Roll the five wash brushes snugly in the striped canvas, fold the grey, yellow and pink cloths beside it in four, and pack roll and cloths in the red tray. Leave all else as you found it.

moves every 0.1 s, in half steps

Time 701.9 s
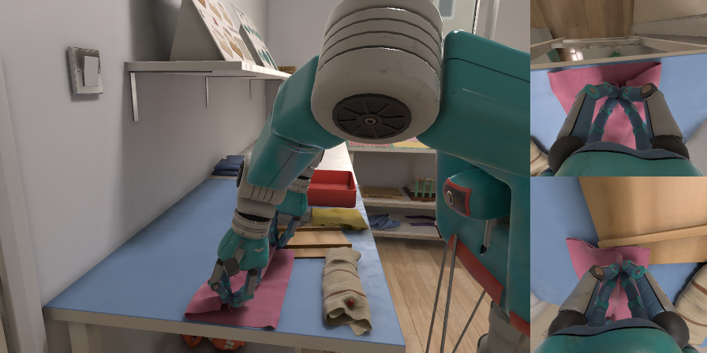C514 R509584436474597504555518419000t500496623i508500626m500508627r494500625e546505498 L488586386475597505420482442003t500507619i508500620m500491620r492500620e525497326

hold
R506498501 L507496499
R511498500501500498500 L512496497499500497500
R511500500 L515496496498500495500
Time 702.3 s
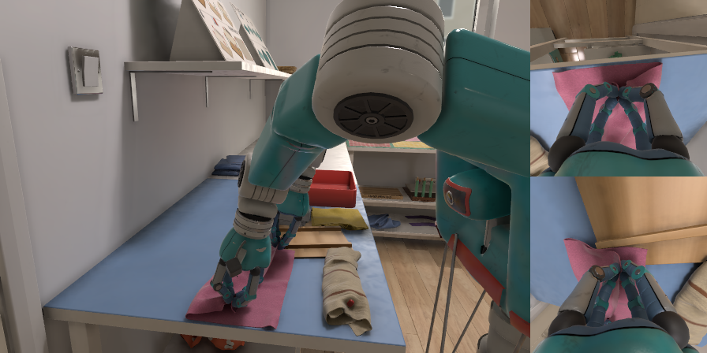C514 R511584436475597504555518419000t500496623i508500626m500508627r494500625e546505498 L490586386476597504420483442003t500507619i508500620m500491620r492500620e525497326

R510500498 L515496496
R512502499499500497500 L514498498500498496500
R512502499 L514498498500498496500
R511502500 L514498498498500495500
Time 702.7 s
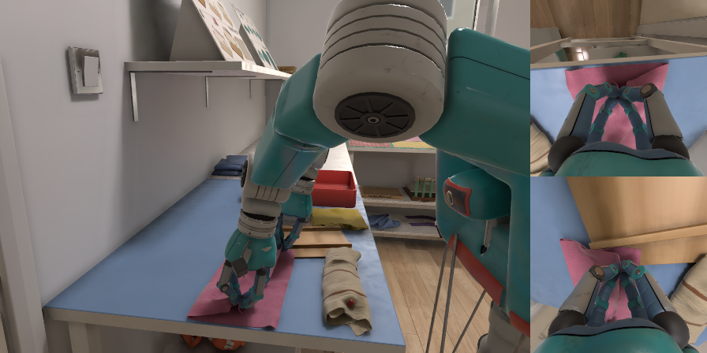C514 R513585436476597504556517419000t500496623i508500626m500508627r494500625e546506498 L493586385480598503420485442003t500507619i508500620m500491620r492500620e526497325

R511502500501500498500 L515498496
R511502500 L515498496500500496500
R510502498499500497500 L512500497500500496500
R510504498 L512502497500500496500
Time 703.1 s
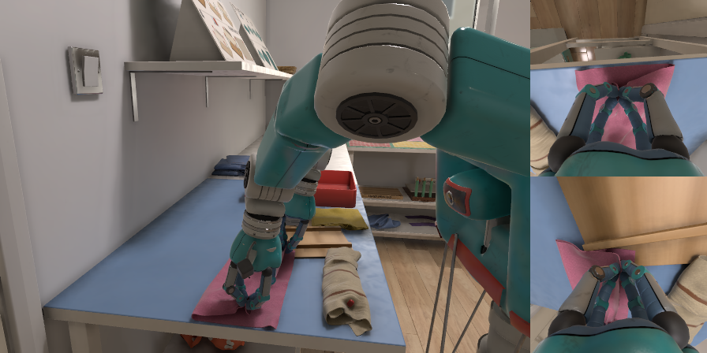C514 R515586435478597504556516419000t500496623i508500626m500508627r494500625e546506498 L495586385483598503419488442003t500507619i508500620m500491620r492500620e526497324

R509504500501500498500 L514502498498500495500
R509504500501500498500 L512502497
R509504500t500523483i464500469m500462469r534500471 L512504497499500497500t500488492i478500484m500524484
Rt500517488i472500478m500470478r526500479 Lt500493496i484500490m500517490r516500490
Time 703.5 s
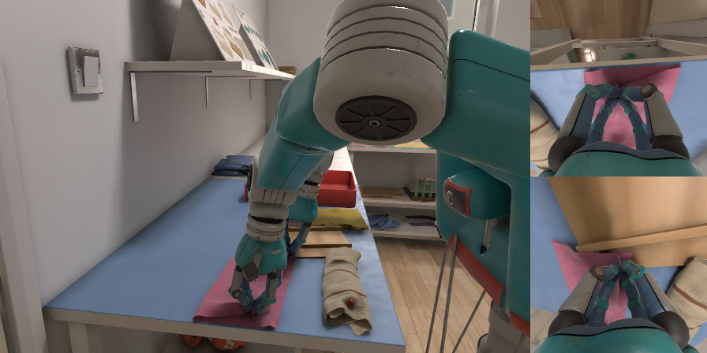C514 R516588435479598504556515419000t500496623i508500626m500508627r494500625e546507498 L498588384486599502419489442004t500507619i508500620m500491620r492500620e525497324

Rt500506495i486500490m500485490r512500491 L503500499t500504501i499500499m500502499r501500499
Rt500490500i506500497m500506496r492500498 Lt500513504i512500503m500489503r488500503
Rt500496500i499500497m500500496r499500498 L502500501t500512504m500490503r489500503
Rt500488501i508500498m500508497r490500499 Lt500516503i518500503m500483503r482500503
